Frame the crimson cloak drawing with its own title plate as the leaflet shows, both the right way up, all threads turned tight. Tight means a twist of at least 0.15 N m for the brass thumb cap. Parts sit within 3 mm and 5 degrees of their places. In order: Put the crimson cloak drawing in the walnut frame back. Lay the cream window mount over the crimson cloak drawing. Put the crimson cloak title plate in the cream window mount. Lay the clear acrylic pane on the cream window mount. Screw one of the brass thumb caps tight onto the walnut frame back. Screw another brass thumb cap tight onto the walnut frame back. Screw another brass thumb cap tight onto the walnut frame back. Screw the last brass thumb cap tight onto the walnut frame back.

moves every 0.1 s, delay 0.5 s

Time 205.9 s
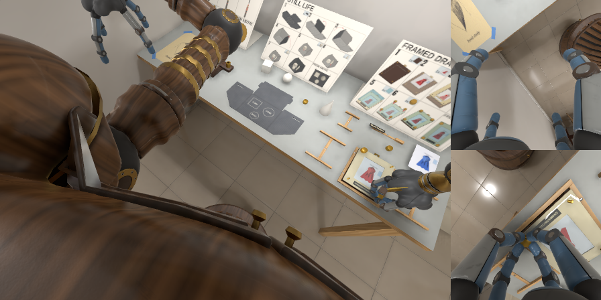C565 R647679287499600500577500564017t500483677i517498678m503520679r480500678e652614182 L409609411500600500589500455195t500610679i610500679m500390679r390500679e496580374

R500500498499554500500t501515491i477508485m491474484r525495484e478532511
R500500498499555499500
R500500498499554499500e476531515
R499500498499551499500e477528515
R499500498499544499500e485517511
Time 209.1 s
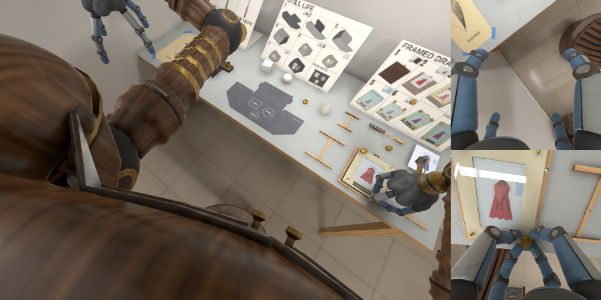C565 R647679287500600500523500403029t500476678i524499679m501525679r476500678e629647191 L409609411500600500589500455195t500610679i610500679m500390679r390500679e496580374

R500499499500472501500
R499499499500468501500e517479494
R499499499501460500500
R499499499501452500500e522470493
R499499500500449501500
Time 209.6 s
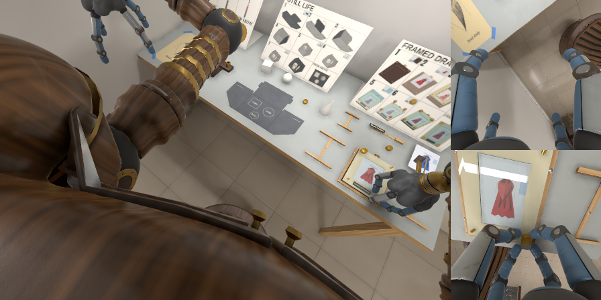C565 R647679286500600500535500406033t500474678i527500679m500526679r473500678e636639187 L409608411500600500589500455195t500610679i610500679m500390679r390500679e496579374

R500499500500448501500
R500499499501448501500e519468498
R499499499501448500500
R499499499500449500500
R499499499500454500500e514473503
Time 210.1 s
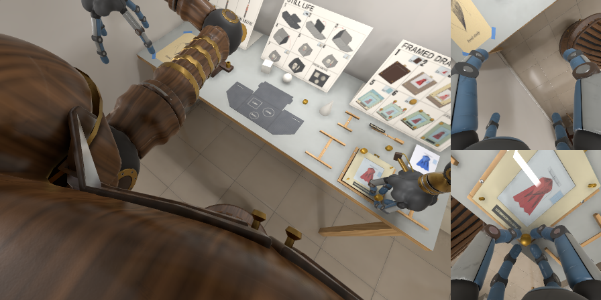C565 R647679286500600500590499457033t500474678i527500679m500526679r473500678e646624183 L409608411500600500589500455195t500610679i610500679m500390679r390500679e496579374

R499499500500472501500
hold
R499499499
hold
R499499499500500500500
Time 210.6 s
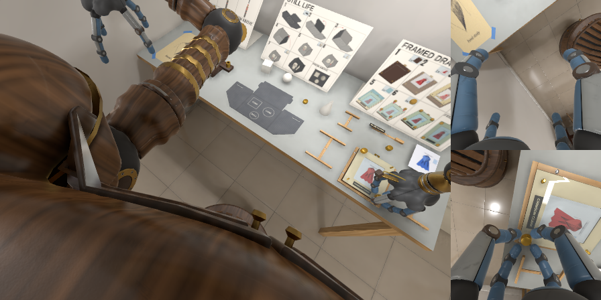C565 R647679286501600499586500551033t500474678i527500679m500526679r473500678e655607182 L409608411500600500589500455195t500610679i610500679m500390679r390500679e496579374

hold
Rt500504500i496500500m500495500r504500500
R499500500500502500500
R499501500500503500500t500504500i496500500m500495500r504500500
R499500499500504500500t500504500i495500500m500495500r504500500
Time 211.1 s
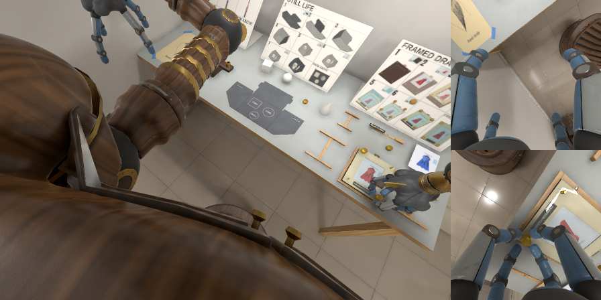C565 R647679286500600500576501565033t500474678i527500679m500526679r473500678e656606182 L409608411500600500589500455195t500610679i610500679m500390679r390500679e496579374

R499499499500515499500t500504500m500495500r504500500
R499500499500534499500t500504500i495500500m499500500r505500500
R499500499500546500500t500499500i501500500r505500500e487527502
R500500499500550500500t500501500i499501499m498498499r501500500
R500501499500552500500t500506497i489501495m500487494r509500495e483530505
R499501500500553499500t500514492i479502488m501478488r517499489
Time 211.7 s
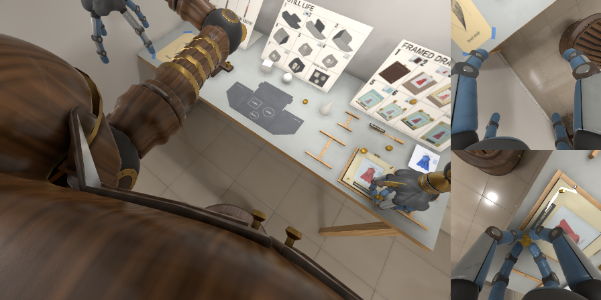C565 R647679286500600499581501559022t500479678i522500679m501521679r478500679e655608182 L409608411500600500589500455195t500610679i610500679m500390679r390500679e496579374

R499500500500553499500t500519489i472502483m501473484r525498484e480533508
R499500499500553500500i474505484m498474484
R500500499499554500500i476508485m495475485r522493486e478532512
R500500500499554499500i475512485m490475485r520489487
R500501499499545499500i476515485m487476485r518486488e479527514
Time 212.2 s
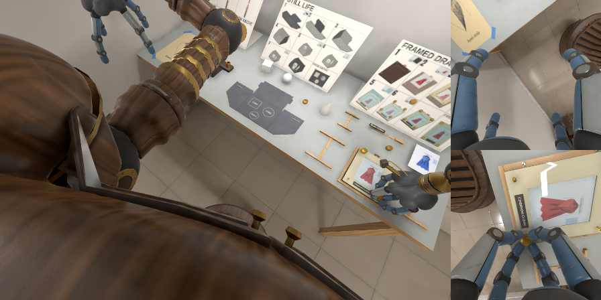C565 R647679286499600500597501474019t500480679i520498679m501519679r481501679e645625183 L409609411500600500589500455195t500610679i610500679m500390679r390500679e496580374

R499501498499524499500i480516488m485477486r519482488
R499502498499507499500i483518489m483479487r519478488
Rt501513493i488517493m484485491r517480490
R498505499500500500500t501509495i493515496m483491495r512483494
R498505499t501506497i499512500m486496498r506486497
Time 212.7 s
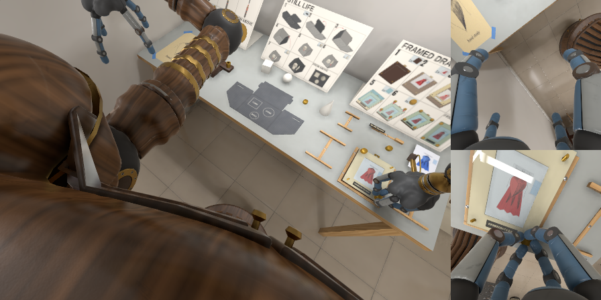C565 R647679286499600501524501403012t500483677i514491675m510515676r485510675e633642188 L409609411500600500589500455195t500610679i610500679m500390679r390500679e496580374

R500500499t500503499i499506500m493498499r503492499
hold
Rt500502499r504496498
Rt500503498i498500499m499497498r505496497
R500500499500500500500i497500499m499495498r506496497
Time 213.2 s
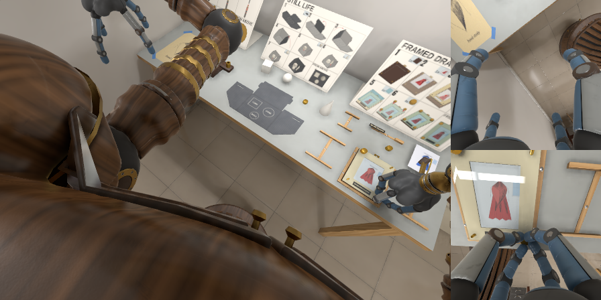C565 R647678286500600501517500402011t500483678i513495675m506513676r484508676e632643189 L409609411500600500589500455195t500610679i610500679m500390679r390500679e497580374

Rt500504498i496500498m499494497r507496496
Rt500505498i494500497m500493497r509496496
R499500500t500505498i493500496m500492496r510496495
R499499499500500500500t500505497i492500495m500491495r511496494
Rt500506497i491500495m500490494r512497493
Rt500507496i490501494m500490493r513497492
Ri489501493m500489492r514497491
Rt500508495i488501492m500488492r515497491
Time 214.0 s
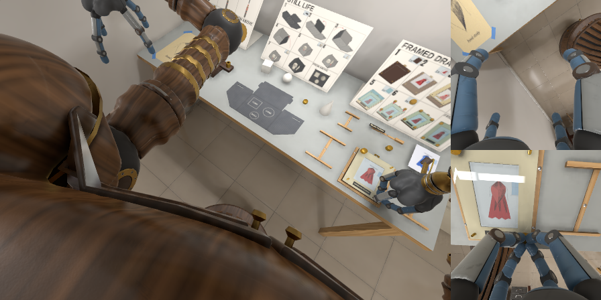C565 R647677286500600500516500401007t500485677i513499676m500512676r484503677e632643189 L409608411500600500589500455195t500610679i610500679m500390679r390500679e496580374

Rt500506496i491501494m500491494r512497493
Rt500498499i501501499m500501499r502497497
Rt500492502i510501503m500511503r494497501
Rt500490503i512501504m500513504r491497502
Rt500491503r491498503
Rt500496501
Ri502500500r498500500
hold
Rt500501500
hold
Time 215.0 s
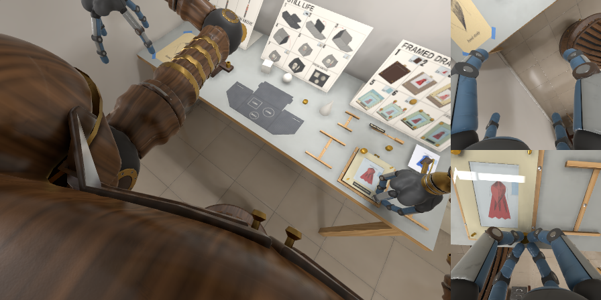C565 R647677286500600500517500401025t500477678i522500678m500521678r478500678e632643189 L409608411500600500589500455195t500610679i610500679m500390679r390500679e496579374

Rt500499500i502500500m500502500r499500501
R499501500500499500500t500498500r498500501
R498504501500496500500
R498504501500483500500r499500500
R499501500500466500500e518479492
R499499499500456500500
R499499499501453500500e523470491
R499499499501453500500
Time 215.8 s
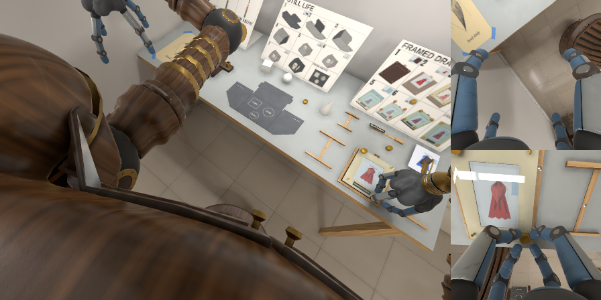C565 R647678286500600500518500402033t500474679i526500679m500526679r474500679e632643189 L409609411500600500589500455195t500610679i610500679m500390679r390500679e496580374

R500499499500454500500
R499499500500454501500e520471497
R499499499500454501500
R500499499500454501500
R500499499501454501500e516472500
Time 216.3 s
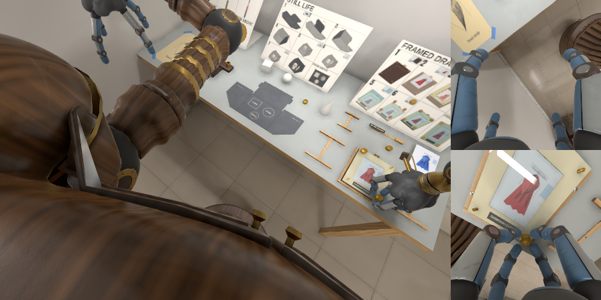C565 R647679286500600500578499437033t500473679i527500679m500526679r473500679e643629184 L409609411500600500589500455195t500610679i610500679m500390679r390500679e496580374

R499499499501454500500
R499499499500455500500
R499498500500468500500
hold
R499499499500498501500
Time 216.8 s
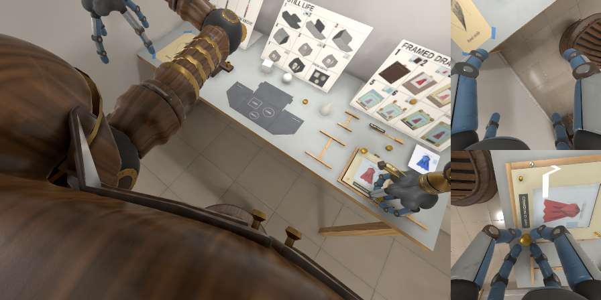C565 R647679286500600499598500521033t500473679i527500679m500526679r473500679e652613182 L409608411500600500589500455195t500610679i610500679m500390679r390500679e496580374

hold
hold
R499500500500501500500t500501500i499500500m500498500r501500500
R499501500500502499500t500505500i495500500m500494500r505500500
R499501499500504499500
